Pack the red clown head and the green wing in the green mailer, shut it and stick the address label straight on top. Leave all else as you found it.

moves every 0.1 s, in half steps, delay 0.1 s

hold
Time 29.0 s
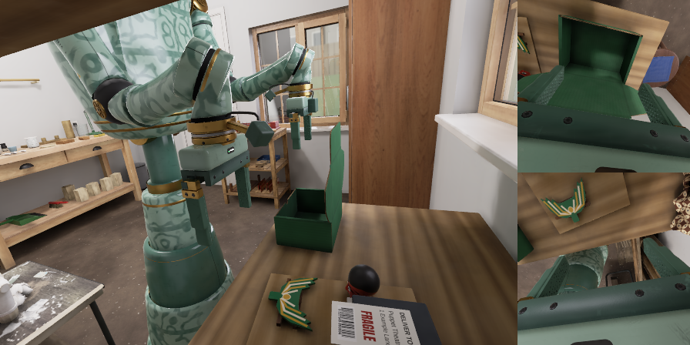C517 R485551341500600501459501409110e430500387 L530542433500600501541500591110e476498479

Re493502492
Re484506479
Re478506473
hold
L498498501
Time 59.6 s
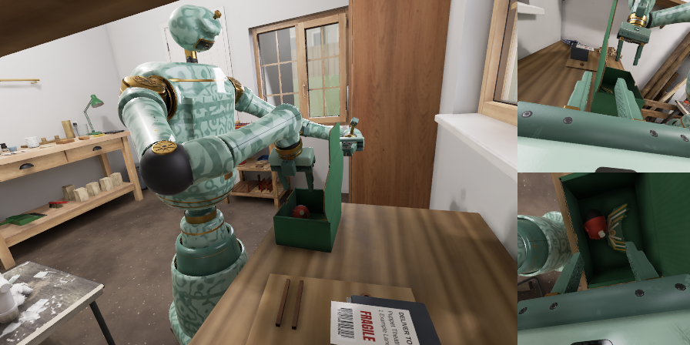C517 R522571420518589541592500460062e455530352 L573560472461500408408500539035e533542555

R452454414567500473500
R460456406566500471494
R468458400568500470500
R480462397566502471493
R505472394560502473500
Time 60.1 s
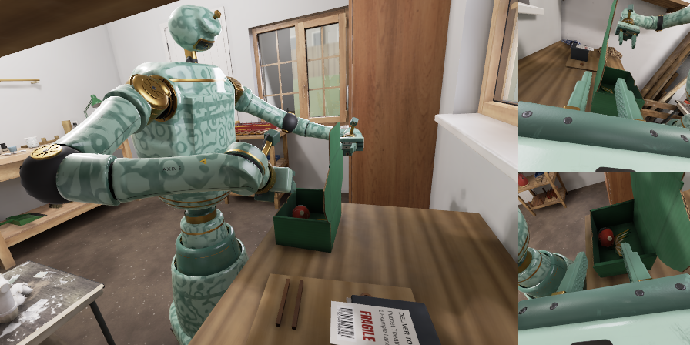C517 R510559395535542584592501461050e419525346 L573560472461500408408500539035e533542555

R531488397551502476494
R557508420534500484500
R574522445517500494500
R569522467
R550518480502502499500
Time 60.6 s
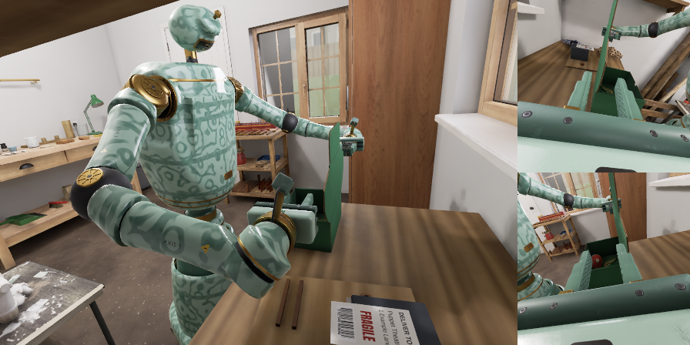C517 R520557371539501592592500461037e435537351 L573560471461500408408500539035e533542555

R526510490
R510504498500500500497
R502502499498500501497
hold
hold
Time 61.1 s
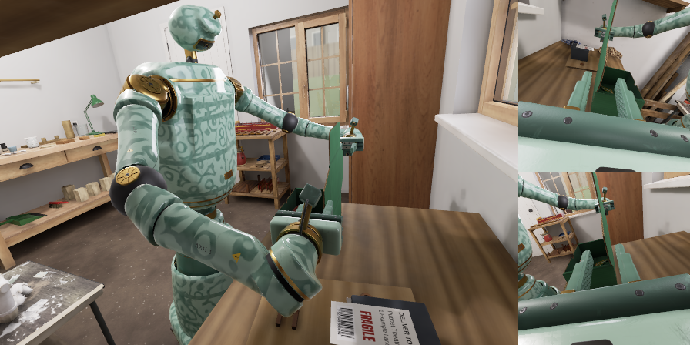C517 R527560368540500592592500460034e446538354 L573560472461500408408500539035e533542555

hold
R509498524 L487498477
R523498549502500499494 L475498452500502500493
R531500565 L468500438
R532500571500500500492 L467500431500500500490
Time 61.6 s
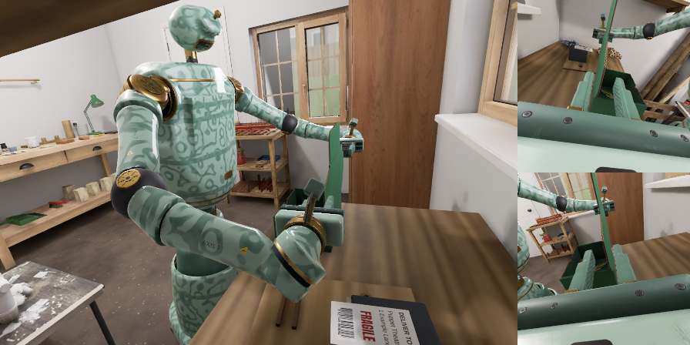C517 R530560375540500592592500460028e446540354 L570560465460500408408500540028e533543553

R527498562 L472498440
R519498544500500500480 L479498457500500500480
R509500524 L489500477
R502500514500502500500 L490500487500498500500
R500500518500510500500 L486500489500490500500
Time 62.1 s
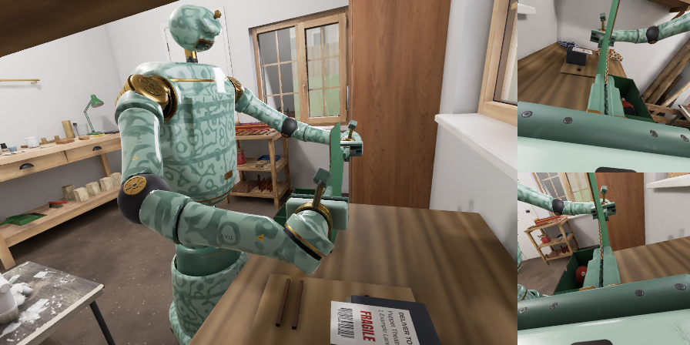C517 R535560386540500592592500460002e446543357 L566560454461500408408500539002e532546549

R496500520499520498500 L481500489500480500500
R491500524499530498500 L475502490501470502500
R491500527500538500500e414526510 L472502489501462502500
R490500529500542500500 L470502488501458502500
R490500529500542500500 L470502488501458502500
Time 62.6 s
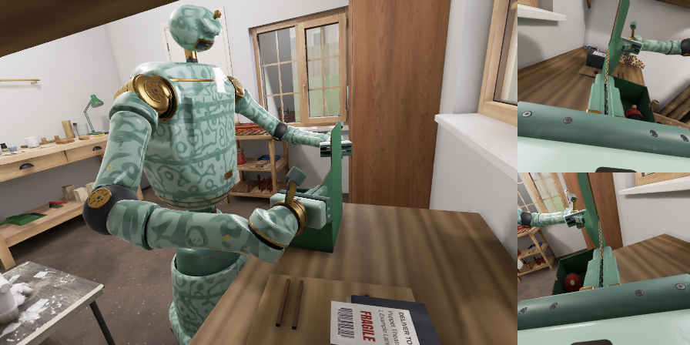C517 R533560387565500576576500435002e430547357 L563560455489500401401501511002e522551561

R492500530500540500500 L471502485502460504500
R494500529500538500500 L473502484502462504500
R495500531499536498500 L474504483502464504500
R496500529499532498500 L477504484500468504500
R497500526501524497500 L480502485500476504500
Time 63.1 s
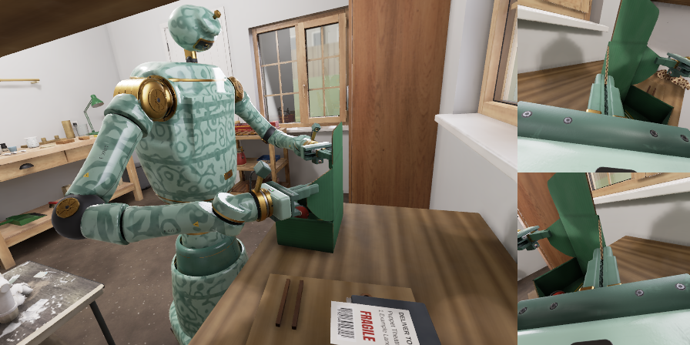C517 R530560392591501541541500409002e409551363 L558560454532499405405501468002e509555571

R501500520499514498500 L485502487502486504500
R505500511499490498500 L496502491501510502500
R507500501499466498500 L504502494501534502500
R512502497500448500500 L511504495500552504500e500516478
R513502494500440500500 L513504494500560504500e525506464
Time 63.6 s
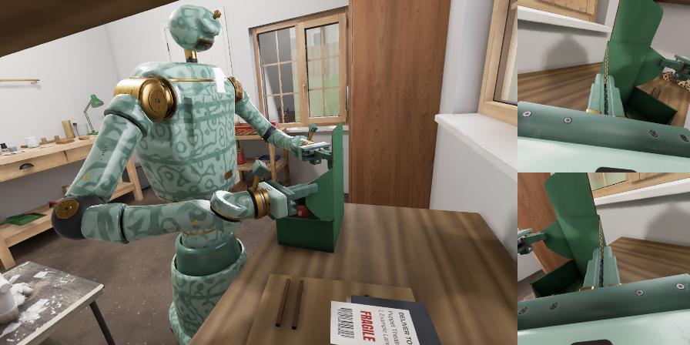C517 R530560392590500544544500410002e408552364 L558560454530500405405502470002e510555572

R512502497500448500500 L508502494500554504500
R512502501500460500500 L504502489500542504500
R506502508500474500500 L497502488499528503500
R503502512500486500540 L492502488499516503540
R505502515500492500540 L489500485500510504540
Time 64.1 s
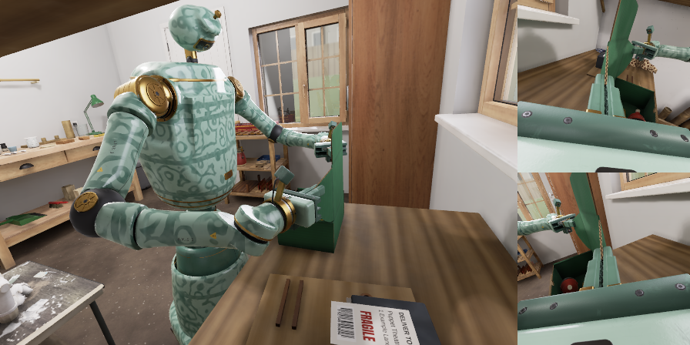C517 R532560388570500571571500430002e422548358 L562560455497500400400502503002e517554565

R510502511498494501540 L495498485502506504540
R515500504498494501540 L507494486501506502540
R523502507500492500540 L513490481500508500540
R537504507500490500535 L518486469500512500538
R544508508500486500500 L524482462500514500500
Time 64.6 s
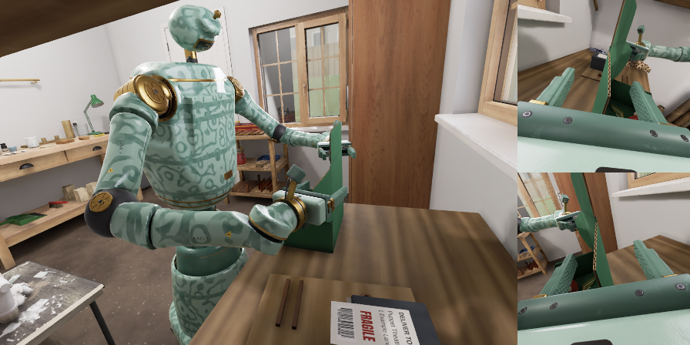C517 R537561391565500576576500435099e429549358 L563558450489500401401500511097e521553560

R542506509500486500500 L524482462500512500500
R536504510498490501500 L519484469502510499500
R520502506498494501500 L509488482502506499500
L502496495
hold
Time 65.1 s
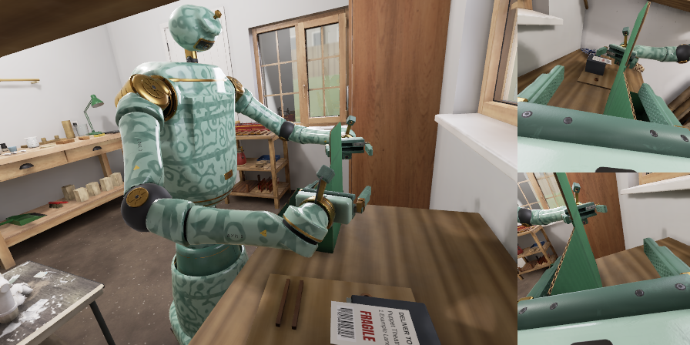C517 R546562393557500582582500443110e444549361 L568555441480500402402500520110e529550548

hold
R501504502492502506500 L497500488500502500500
R499508507484504512500 L489500477
R487504519487502510500 L473498480
R476500534 L457498489
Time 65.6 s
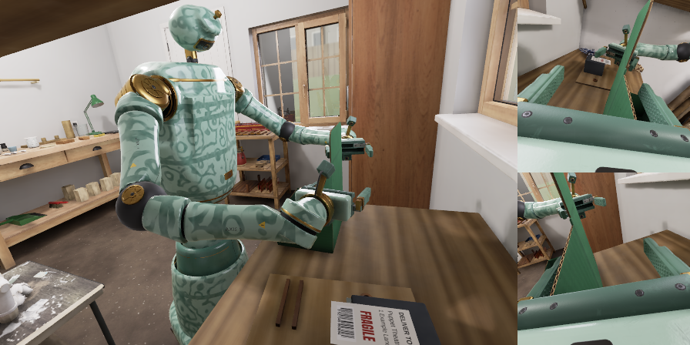C517 R546563394558509581581500441110e443547359 L566555438479500402402500521110e529550546

R476498542 L452500492
R480500547 L453500485
R489500547 L458500476
R495500549 L462500472
R501500548 L464500466
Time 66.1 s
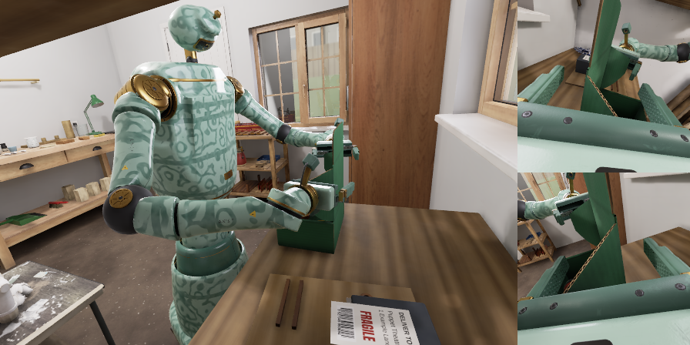C517 R541563406558510581581500442110e437548359 L554555434479500402402500521110e526553548

R507500548 L468500464
R512500543 L475498466
R513500536499500498460 L482498467
R506500522499500498460 L489500481
R502498508500502500460
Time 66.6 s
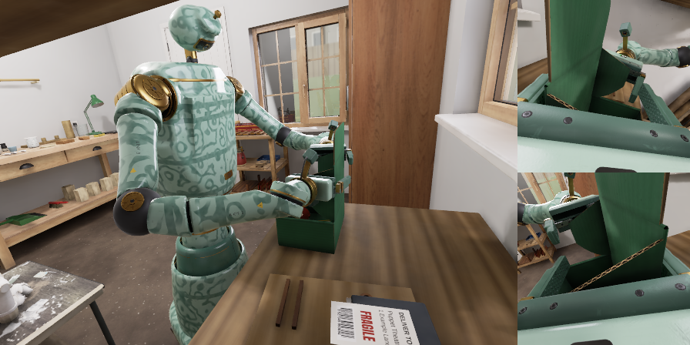C517 R543563417558510581581500442092e440551361 L547555425479500402402500521110e525555543

R499498503500502500481 L500498500
R498500501500500500500 L500498500
R500500500
R498500501499500498500 L496500502499500498500
R491504504494500487500 L486502507494500487500
